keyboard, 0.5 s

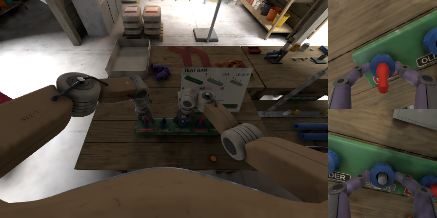R 112 660 330, 0 100 0, 98 0 20, 39, tips 0 -28 146, 0 27 146. L -108 660 331, 0 100 0, 91 0 -41, 39, tips 0 29 145, 0 -27 146. Base. Head 0 57. Camera 738, 0 84 54, 100 0 0

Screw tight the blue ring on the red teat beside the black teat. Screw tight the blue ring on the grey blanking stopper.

R> s1 q7 z10 thumb 0 -29 9 index 0 40 14 L> r1 s1 q7 z10 thumb 0 31 10 index 0 -40 15
